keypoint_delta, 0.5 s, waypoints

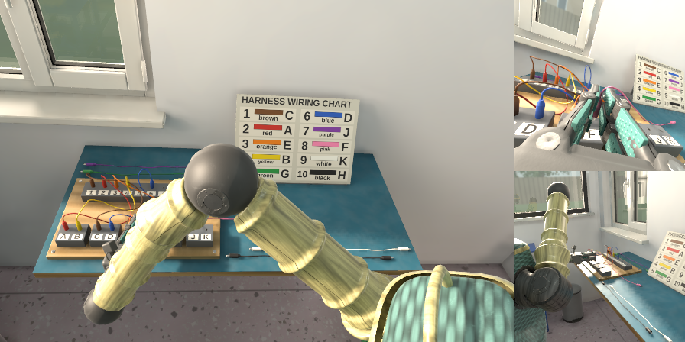R -240 831 625, 11 1 99, 99 0 -11, 11. Base. Camera 931, 7 69 72, 100 -10 0

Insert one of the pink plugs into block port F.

R500503511509499499488499502 B500500500
